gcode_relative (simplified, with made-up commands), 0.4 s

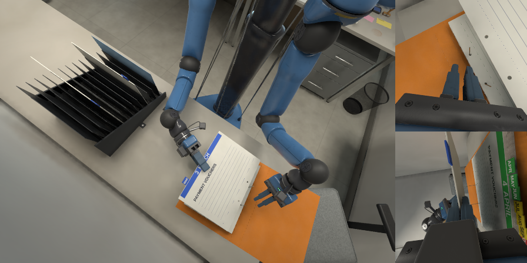R 527 247 117, 14 98 -16, 4 -17 -98, 6. L 462 478 85, 56 -5 -83, -36 -92 -18, 13. Base. Camera 681 260 760, -34 -19 -92, -69 71 11

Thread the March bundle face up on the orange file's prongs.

T1 G91 G1 X-2.6 Y9.0 Z-10.0 A1.7 B0.7 C-0.1 S0.3
T2 G91 G1 X-3.1 Y6.9 Z-2.4 A1.2 B1.2 C1.2 S13.3
